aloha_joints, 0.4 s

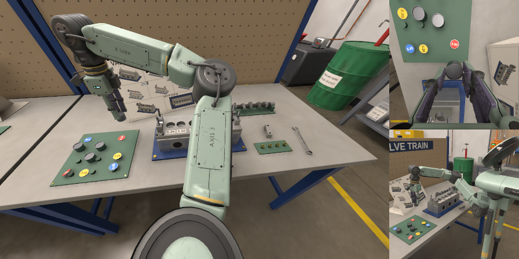R joints 22 115 -76 89 -64 102 -18, 672 233 160, 1 1 -100, 100 0 1, 34. Torso joints 588. Base. Head -7 45. Camera 237 -10 460, 70 -9 -70, -12 -99 0
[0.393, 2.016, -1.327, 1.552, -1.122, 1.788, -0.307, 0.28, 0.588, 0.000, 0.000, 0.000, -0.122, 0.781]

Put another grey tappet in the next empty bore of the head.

[0.610, 2.052, -1.183, 1.593, -1.049, 1.897, -0.406, 0.25, 0.588, 0.000, 0.000, 0.000, -0.121, 0.781]
